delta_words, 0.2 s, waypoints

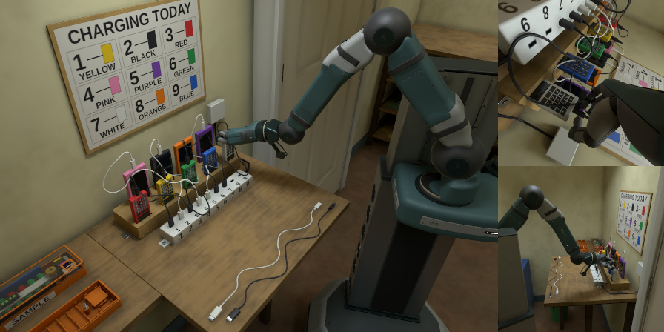R -67 607 1019, -44 31 85, -89 -2 -45, 10, tips 18 30 106, 18 65 108, 7 44 74. Base. Camera 749, 0 59 81, 100 0 0

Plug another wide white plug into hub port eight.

R right 16 up 10 near 14 tipright 1 open 8t499495500i499506500m500500500 B500500500
